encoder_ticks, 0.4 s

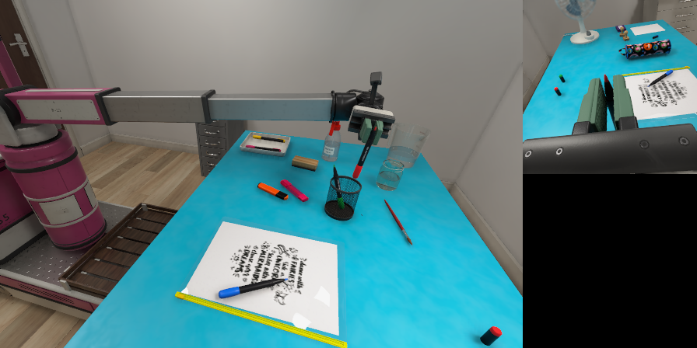R joints -5 94 327 345 -87 -98 -98, 1134 -85 249, -6 -100 -7, -100 5 7, 12. Camera 1008 -644 453, -19 83 -53, 97 24 3
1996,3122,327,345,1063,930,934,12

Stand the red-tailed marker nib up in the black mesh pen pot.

1991,3074,323,340,1068,931,984,0
